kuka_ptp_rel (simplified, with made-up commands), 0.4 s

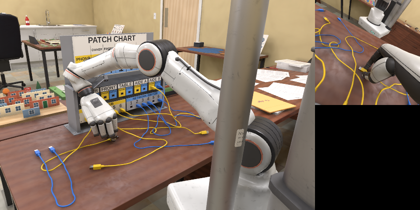R joints -38 53 58 -51 135 148, 526 318 21, 10 -18 -98, -92 -40 -2, 3, tips 22 46 177, 23 78 178, 9 62 104, -14 57 93, -30 56 83. Torso joints 369. Base. Camera -389 388 508, 90 -26 -36, -27 -96 2

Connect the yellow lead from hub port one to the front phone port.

PTP_REL {A1 0.06, A2 -0.50, A3 -0.22, A4 -0.97, A5 1.32, A6 -0.99}
GRIP(0.0)
SET_thumb({thumb_x 2.9, thumb_y 24.4, thumb_z -11.2})
SET_index({index_x 4.6, index_y -22.6, index_z -11.9})
SET_middle({middle_x 0.0, middle_y 0.5, middle_z -5.2})
SET_ring({ring_x 0.1, ring_y 0.0, ring_z -4.9})
SET_little({little_x 0.5, little_y 0.9, little_z -3.1})
